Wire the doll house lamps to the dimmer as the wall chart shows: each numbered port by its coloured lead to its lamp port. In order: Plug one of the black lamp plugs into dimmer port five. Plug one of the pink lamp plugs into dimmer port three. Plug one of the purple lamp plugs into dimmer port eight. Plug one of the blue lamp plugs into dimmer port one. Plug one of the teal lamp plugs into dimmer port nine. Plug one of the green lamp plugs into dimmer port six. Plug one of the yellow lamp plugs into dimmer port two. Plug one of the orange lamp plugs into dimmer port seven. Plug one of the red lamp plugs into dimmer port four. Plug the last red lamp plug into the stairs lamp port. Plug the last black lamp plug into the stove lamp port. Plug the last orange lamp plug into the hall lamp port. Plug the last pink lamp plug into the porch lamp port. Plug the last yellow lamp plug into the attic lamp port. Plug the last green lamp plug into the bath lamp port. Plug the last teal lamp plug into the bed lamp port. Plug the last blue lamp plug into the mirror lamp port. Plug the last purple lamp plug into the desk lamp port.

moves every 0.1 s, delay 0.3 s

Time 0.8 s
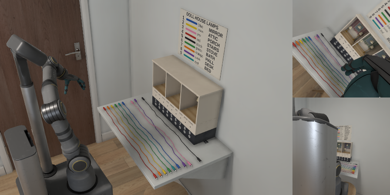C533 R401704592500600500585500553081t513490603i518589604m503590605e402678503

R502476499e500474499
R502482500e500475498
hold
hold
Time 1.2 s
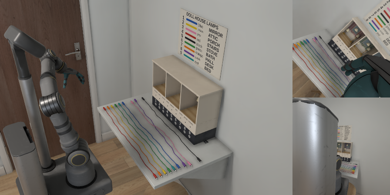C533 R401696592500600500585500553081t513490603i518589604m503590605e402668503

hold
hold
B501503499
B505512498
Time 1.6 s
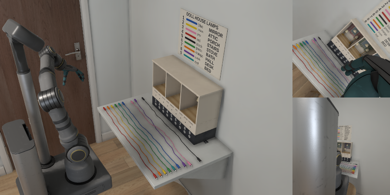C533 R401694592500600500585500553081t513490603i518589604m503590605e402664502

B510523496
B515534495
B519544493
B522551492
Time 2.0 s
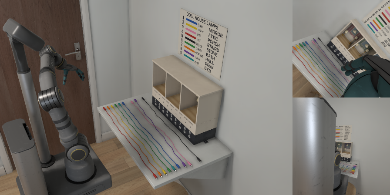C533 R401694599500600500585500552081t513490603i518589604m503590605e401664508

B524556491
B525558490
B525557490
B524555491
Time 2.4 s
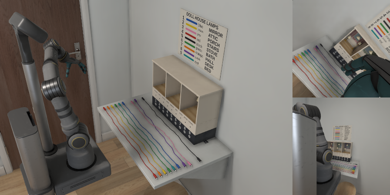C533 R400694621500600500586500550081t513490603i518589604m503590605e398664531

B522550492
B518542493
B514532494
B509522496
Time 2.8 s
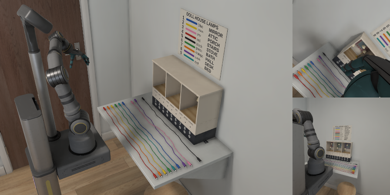C533 R400694647500600500588500548081t513490603i518589604m503590605e396664557

R501499497 B504511498
hold
hold
hold
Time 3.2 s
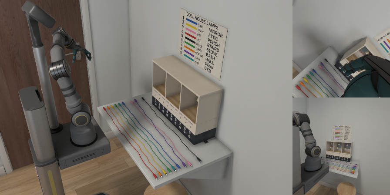C533 R400694658500600500588500547081t513490603i518589604m503590605e395664568

hold
hold
hold
hold
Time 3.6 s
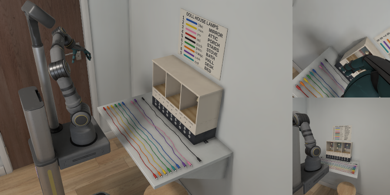C533 R400694658500600500588500547081t513490603i518589604m503590605e394664568

Rm500497500
Ri498500500m500480498
Ri496500500m501457483
Ri495500500m502452463
Rm501469462
Rm501488475
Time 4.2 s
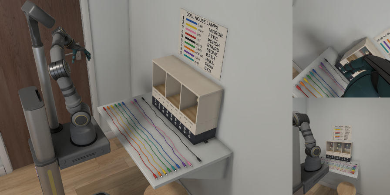C533 R400694657500600500588500547077t513490603i516589604m504569603e394664568

hold
Rm500499495
R502500500t500501501i500498501
R511507503501500501500t500507501i500493500
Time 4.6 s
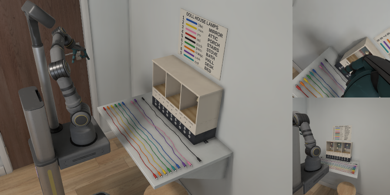C533 R400694657500600500588500547060t513490603i513587604m505537566e394664568

R522516508503500502500t500510499i500488493
R535527514505500503500t500512494i500488489
R544534518507500503500i500489487
R549538521508501504500i501491492
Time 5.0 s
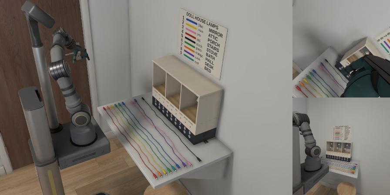C533 R403696659499600501588500547052t513494604i513579605m505537562e396664567

R551540522508501504500t497499492i501490496
R552541522508501504500t499497490i501490499
R552540522509500504500t499500488i501489500
R552540521509500504500t500506492i501495500e555499514
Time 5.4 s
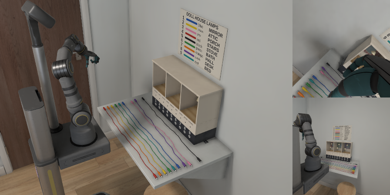C533 R418709666495599509589500546031t514508605i513566592m505537562e400663568

R551540522509500504500t501511495i501495500e564504516
R551541523509500504500t500510497i500498500
R550542523509500504500t501509499
R550542522509500504500t500506500
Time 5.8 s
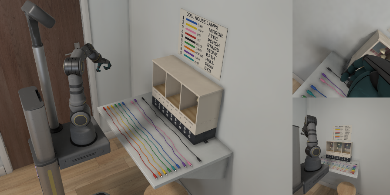C533 R436723674490598519589500546022t514512592i515557592m505537562e418663573

R550542522509501504500t500503498i501493497m500500499
R551541522508501504500t500500499i500499500m500500501
R551542522508501504500t501503500m500500501
R551541521508500504500e537529521
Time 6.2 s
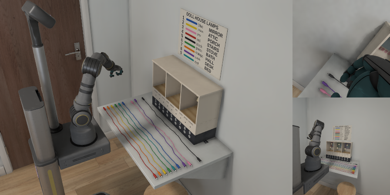C533 R453738682485595528589500545012t514521591i515554591m505537562e435668580

R550542521509500503500t500502500i500500499e535532520
R547543519509501503500i500501500
R543546518508501503500t500501500
R538548515507501503500
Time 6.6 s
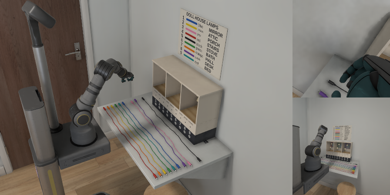C533 R471752690481591537589501545010t515523591i515554592m505537563e448678588

R533549513506500502500
R529550511505500502500e522542516
R525549511505500502500e522545513
R523546509505501502500
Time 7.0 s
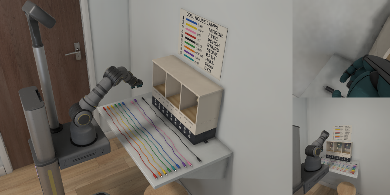C533 R484769696478587544590501544009t514524591i515555592m505537563e457690595

R520541508504501501500
R514528505503501501500
hold
R504503500
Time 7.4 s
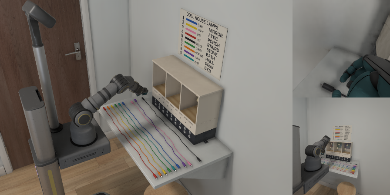C533 R491786699475584548589501545009t514524591i515555592m505537563e463705599

hold
hold
hold
hold
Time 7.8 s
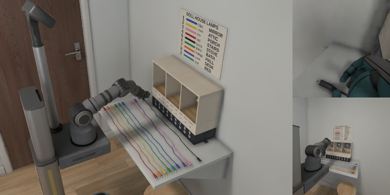C533 R493789700475583549590501544009t514524591i515555592m505537563e464709600

hold
R501498500
hold
hold
R501499499
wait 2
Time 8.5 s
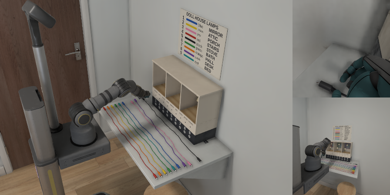C533 R494789700475583549590500544009t514524591i515555592m505537563e464709600

R500505506
R499511514
R499517518
R499518517
R500518512
R500516506
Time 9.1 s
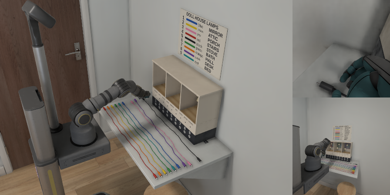C533 R493792704475583549590501544009t515524591i515555592m505537563e463713604

R500511502
hold
hold
hold
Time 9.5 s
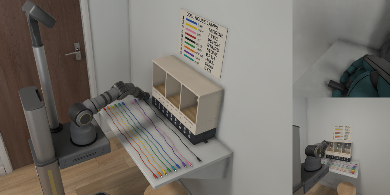C533 R493798707475583549590501544009t515524591i515555592m505537563e461719607

R500503500500500500500t499505500i500495500
hold
hold
Rt500502500i501495500
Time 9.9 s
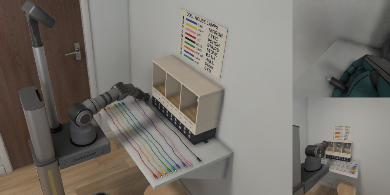C533 R493798707476583550590500544007t515525590i515553591m505537562e461719607

Rt499500500
Rt499497500i500499500
Rt500504497i501495497m500500499
Rt501511494i502490493m500500497
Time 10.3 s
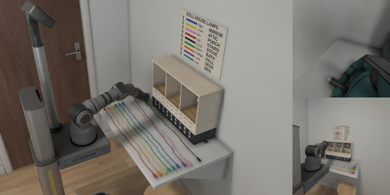C533 R493798707476583550590500544003t515527590i516549592m505537562e461719607

R500502499t502516492i503486491
Ri502488493m500500497
R501493499500501500500t501515493i501487493m500500497
R500480497500503500500t501515493
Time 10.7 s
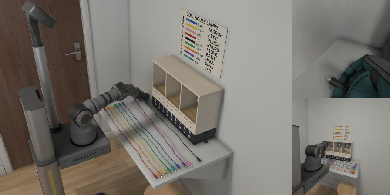C533 R493798707475583550590500544001t516529588i516547590m505537560e461719607

R498465492500508501500t501513494i502488494m500500497
R495454485499515501500t501509496i501491495
R493450481499520502500t501506497i500493496m500500498
R493448479499522502500t502508496i501491495m500500498
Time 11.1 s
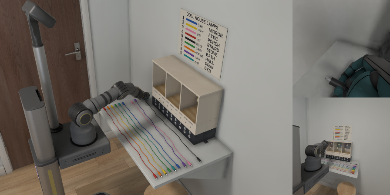C533 R493793706477583550591500541000t515529589i517547591m505537557e461714606

R494451476498523503500t502510495i502490494m500500498
R497456472498523503500t502512494i503489493
R501466465498523503500t502514493i503487492m500501498
R507476459499523503500t502515492i502486491
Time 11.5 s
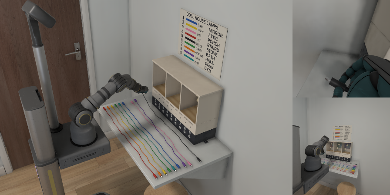C533 R491773699490583554599504513001t515529589i517547591m505537554e458698601

R512487452499524503500
R517496446500524503500t502516492i503485491
R520501443500524503500
R522504441500523503500
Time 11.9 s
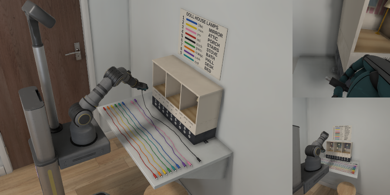C533 R494766685502584555599507485001t515529589i516547591m505538552e454687595

R522504440500523503500
R522505440500524503500
R522504441500524503500e499491482
R522505441499524504500
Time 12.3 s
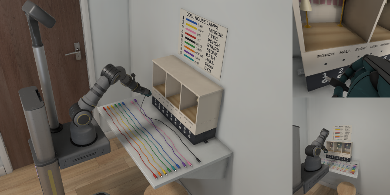C533 R500767667513583554592510462000t515530589i516547591m505538552e452681588

R523506442500523504500i503484489
R523509445500523503500
R526516453500522502500t503514493i503486491
R528525464500520502500t502510496i502490494
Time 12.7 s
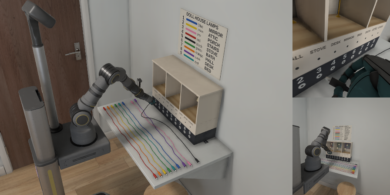C533 R508768646524584548577514437000t515530589i516547591m505538552e452678582

R530534477500517503500t501506498i501493496e516521517
R529539488500514502500e507523535
R527538497501511501500t501508496i502492495e503525540
R526534500501509500500t501510495i502490494e506528533
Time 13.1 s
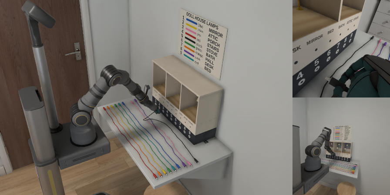C533 R518776632533585542558516421001t515529590i515547591m505538552e456681582

R523527502501507500500t501512494i502489493
R518517503t502514493i502487492
R511508503500502499500t502515492i501486490
Rt503514493i501486491
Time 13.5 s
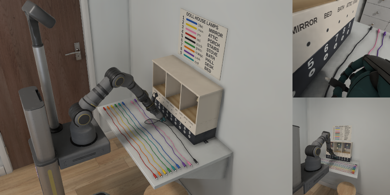C533 R527789631537585538548518414001t515529590i517547591m505538552e458691593

Rt502509496i501491495
R501500500t502507497i501493496
hold
hold
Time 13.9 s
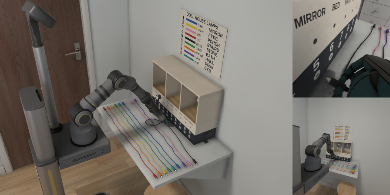C533 R530791632538585537547517413001t515529590i515547591m505538552e460694595

hold
hold
hold
R504501502499500503500
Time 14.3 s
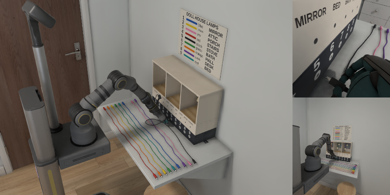C533 R530791632538585537547517413001t516529590i515548591m505538552e460694595

R508502504497499505500
R510502505498499505500
R509502504499499504500
R507500503500500502500
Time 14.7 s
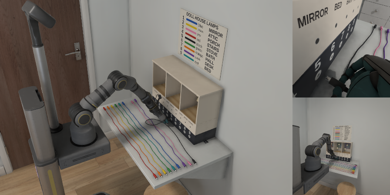C533 R531792633536586536546517413001t516529590i515548591m505538552e461695595

R506500503
R505499502
Rt501508496i502491495
Rt501510495i502490494
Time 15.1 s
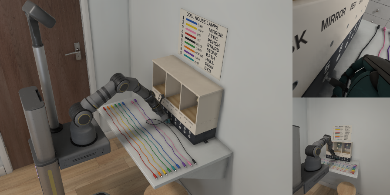C533 R534792634532588535546518413001t516529590i515548591m505538552e463698594

Rt502512494i502488493
Rt502513494i502487492
Rt503515492i502485490
R502499502500500499500t503516491i503484489
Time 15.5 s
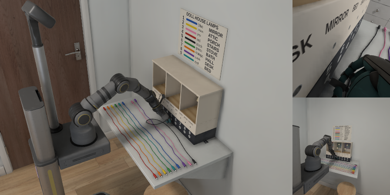C533 R534792634532588535546518413001t515529590i517548591m505538552e463699594

R503499503500502499500
R505498504501503498500
R507498505t503516492
R508499505
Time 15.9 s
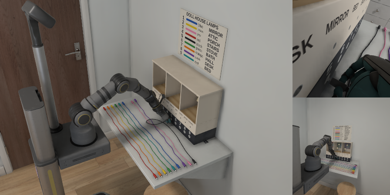C533 R534792634533588535546518413001t515529589i515547591m505538552e463699595

R509499505
R508499505
R506500505
R503499503
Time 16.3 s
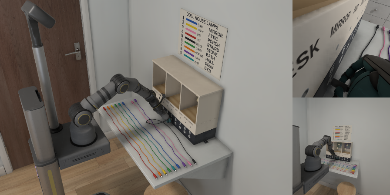C533 R536792635535587535544518412000t514530589i515548591m505538552e463700596

R500499501
R497499499
hold
hold
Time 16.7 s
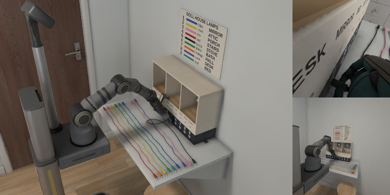C533 R536792635535587535544518412000t514530589i515548591m505538552e463700596

hold
Rt503513493i503486491
Rt501506498i501494497
Rt500499500i500499500
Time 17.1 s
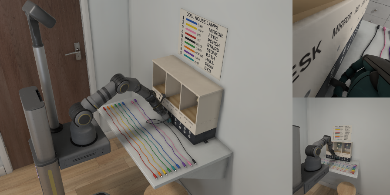C533 R535792635535587535544518412000t516530590i515547591m505538552e463699596

Ri500501500
Rt500498499i500501499
Rt500498499i500501499
Rt500496500i500503499
hold
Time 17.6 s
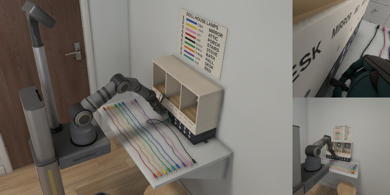C533 R535792635535587535544518412003t515528590i515550592m505538552e463699596

Rt500499501i500503500
Rm500499502
Rt499500500m500499506
Rm500499507
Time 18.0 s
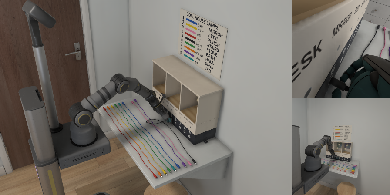C533 R535792635535587535544518412008t515525590i515553591m505538552e463699596

Rm500499506
Rm500500505
hold
hold
hold
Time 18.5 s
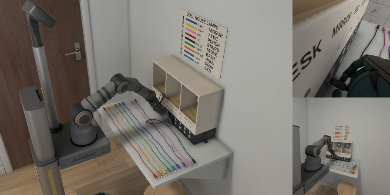C533 R535792635535587535544518412008t515525590i515554591m505536560e463699596

Rm500500501
R500501500
hold
hold
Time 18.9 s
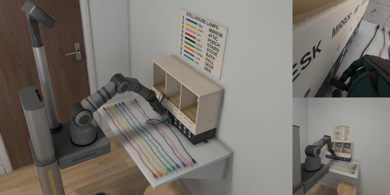C533 R535792635535587535544518412008t515525590i515554591m505536562e463699596

hold
R494489498500499500500
R486478497500496499500
R474473499500490497500
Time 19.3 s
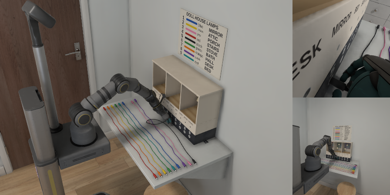C533 R535792635535587535544518412008t515525590i515554591m505536562e463699596

R465477502499484496500
R460483506499480495500
R462489508499479495500e467472505
R468494510499481496500e454481525
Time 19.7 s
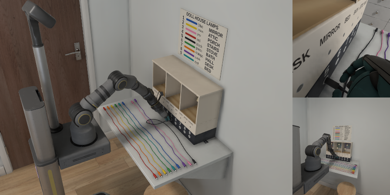C533 R529785635534586538551517416008t515525590i515554591m505536562e457689594

R476497511500484497500e443491540
R481496512500486497500e438501544
R482496514500485496500e433513546
R481496518500483495500
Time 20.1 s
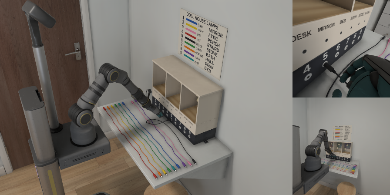C533 R516782638529585544571512430008t515525590i515554591m505536562e442682600

R480496523500480493500
R480496526501479493500
R480496529501478493500e441550526
R481497530501478493500e457541515
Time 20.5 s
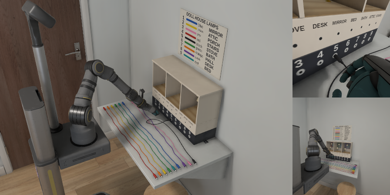C533 R509782644523584550583509445008t515525590i515554591m505536562e419689617

R481499528500478493500e469534509
R481501527500478493500e476529506
R481501527500477494500e482524504
R481502527500477494500e485522503
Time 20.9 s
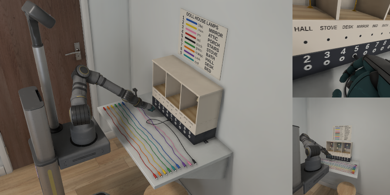C533 R502781654516582555595502469008t515525590i515554591m505536562e401704624

R481502527500478494500e486522502
R481503527501479494500e487524502
R480505529500478494500e490525502
R480507530500478494500e493525502
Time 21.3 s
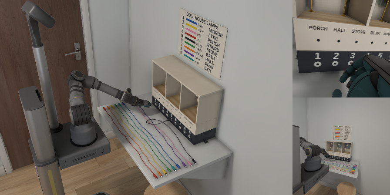C533 R495782664507581558600495496008t515525590i515554591m505536562e396712625

R479510533500478495500e496526502
R479513536500478495500e499526502
R480515535500480495500e501525502
R482516532501483496500
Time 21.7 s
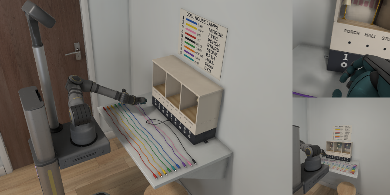C533 R487783674498581558597487522008t515525590i515554591m505536562e393721626

R488512522501488497500
R494507512
hold
hold
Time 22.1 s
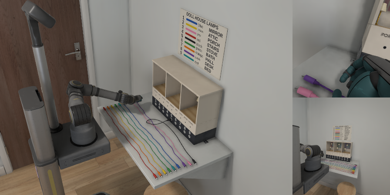C533 R480789687489582556588482544008t515525590i515554591m505536562e394728626

hold
hold
hold
hold
R501499499
